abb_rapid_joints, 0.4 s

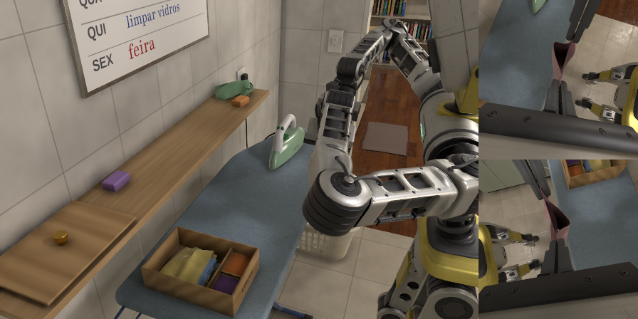R joints 129 51 -113 132 -65 48 -12, 332 -61 1144, 12 53 -84, 99 -10 8, 2. L joints 102 46 -80 131 100 -69 0, 333 40 1151, 15 -47 -87, -99 -7 -13, 2. Torso joints 485. Base. Camera 236 941 1653, 30 -81 -50, -94 -33 -2
T_ROB_R: MoveAbsJ [128.8,50.6,-113.3,132.1,-64.9,47.9,-12.1], vmax, fine, tool0;
T_ROB_R: g_MoveTo 2.1;
T_ROB_L: MoveAbsJ [101.6,45.8,-80.4,130.6,100.2,-69.1,0.0], vmax, fine, tool0;
T_ROB_L: g_MoveTo 2.2;
Set_torso [484.5];
Set_base [0.0,0.0,0.0];

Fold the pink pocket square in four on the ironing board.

T_ROB_R: MoveAbsJ [130.3,49.2,-112.7,132.3,-64.8,50.4,-12.0], vmax, fine, tool0;
T_ROB_R: g_MoveTo 3.0;
T_ROB_L: MoveAbsJ [98.0,47.1,-78.9,127.7,105.2,-68.5,-12.0], vmax, fine, tool0;
T_ROB_L: g_MoveTo 3.1;
